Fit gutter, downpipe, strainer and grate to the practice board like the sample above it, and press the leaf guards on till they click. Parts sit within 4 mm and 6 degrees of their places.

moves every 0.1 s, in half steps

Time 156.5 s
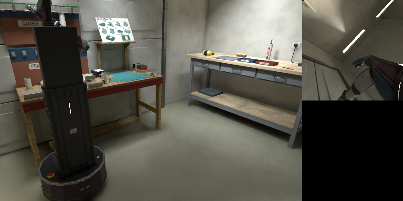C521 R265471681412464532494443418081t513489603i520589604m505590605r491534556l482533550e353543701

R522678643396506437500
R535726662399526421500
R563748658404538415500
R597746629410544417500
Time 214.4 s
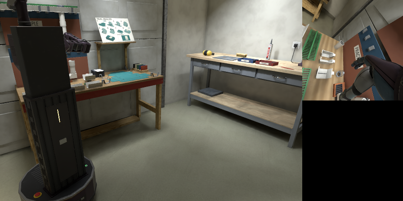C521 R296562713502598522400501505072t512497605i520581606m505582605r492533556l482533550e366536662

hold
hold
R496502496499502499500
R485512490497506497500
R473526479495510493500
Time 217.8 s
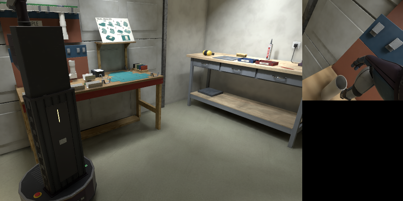C521 R219596689480597515424475559066t512500605i520579605m505578605r492533555l483533550e312554656

R487542515
R495528506
R500516500
R500510497
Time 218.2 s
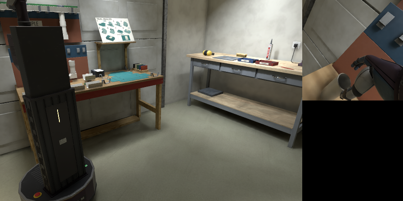C521 R217603692479597515424474559066t512500604i520579606m505578605r492533555l483533550e308557654

hold
hold
hold
R500512497
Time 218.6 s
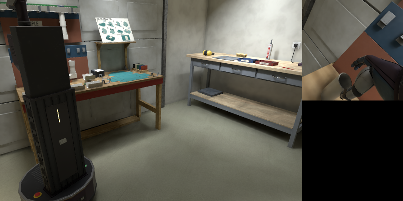C521 R217604692479597516424474559066t512500604i520579606m505578605r492533555l483533550e308557653

R499526499
R497536500
R497538500
R500532500
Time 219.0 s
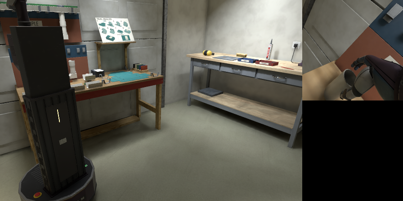C521 R216611692479597515424474559066t512500604i520579606m505578605r492533555l483533550e306559651

R500522500
R500510500
R500502497
hold
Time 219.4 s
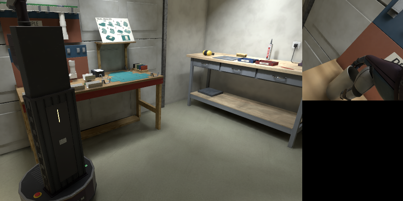C521 R216614693479597515424474559066t512500604i520579606m505578605r492533555l483533550e304561649

hold
Rt500505500i500496500m500495500
hold
Rt500505500i500496500m500495500
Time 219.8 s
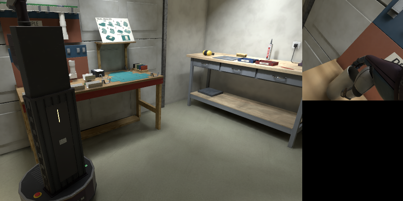C521 R216614693479597516424474559059t513504604i520575606m505574605r492533555l483533550e304561649

Rt500505500i500496500m500495500
Rt500505500i500496500m500495500
Rt500505500i500496500m500495500
Rt500504500i500496500m500495500
Rt500499500i500496500m500499500
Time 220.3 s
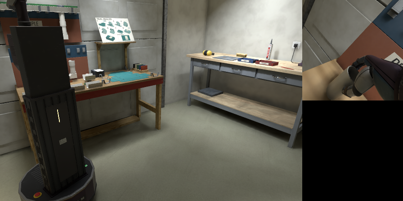C521 R216614693479597516424474559049t513508604i520570606m505569605r492533555l483533550e304561649

Rt500499500i500495500
Ri500495500m500501500
Rt500505500i500499500m500498500
Rt501513499i499497499m500494499r500501499l500501499
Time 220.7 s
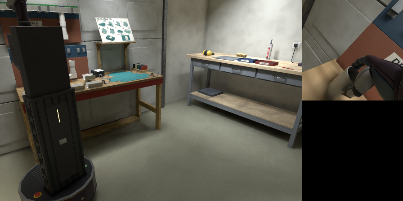C521 R216614693479597516424474559049t512507604i520567606m505569605r492533555l483533550e304561649

Rt501520498i499494499m500491498r500500497l500500498
Rt501519498i499492499m500491498
R500496497t501519497i499490499m500490498r500500498l500500498
R500482497i499489499r500500498l501500498
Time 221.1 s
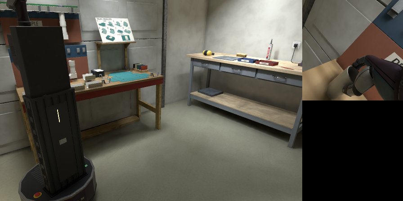C521 R216614692479597515424474559045t513510605i520568605m505567605r492534552l482533548e304560649

R501462499m500490498r500500498
R503438497501498501500t501519497i499490499r500500498l500500498
R507420495501496501500
R514410491503492503500r500500498l500500498e538464536
